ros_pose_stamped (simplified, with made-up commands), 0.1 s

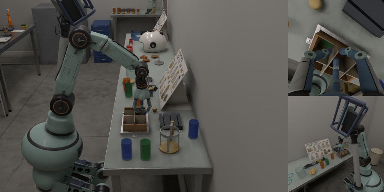R 400 0 69, 0 3 -100, -6 -100 -3, 22, tips 0 -20 146, 16 10 146, -17 10 146. Base. Camera 291 -1430 878, 8 89 -45, 100 -9 -1
pose: {position: {x: 0.4004, y: 0.0003, z: 0.0688}, orientation: {x: -0.999, y: 0.029, z: 0.001, w: 0.016}}
gripper: {position: 0.0224}
thumb: {thumb_x: 0.0000, thumb_y: -0.0198, thumb_z: 0.1463}
index: {index_x: 0.0157, index_y: 0.0098, index_z: 0.1460}
middle: {middle_x: -0.0165, middle_y: 0.0097, middle_z: 0.1459}
base: {forward: 0.0000, left: 0.0000, turn_left: 0.000}

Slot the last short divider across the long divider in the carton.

pose: {position: {x: 0.4004, y: 0.0003, z: 0.0713}, orientation: {x: -0.999, y: 0.029, z: 0.001, w: 0.016}}
gripper: {position: 0.0234}
thumb: {thumb_x: 0.0000, thumb_y: -0.0195, thumb_z: 0.1464}
index: {index_x: 0.0176, index_y: 0.0098, index_z: 0.1470}
middle: {middle_x: -0.0169, middle_y: 0.0101, middle_z: 0.1464}
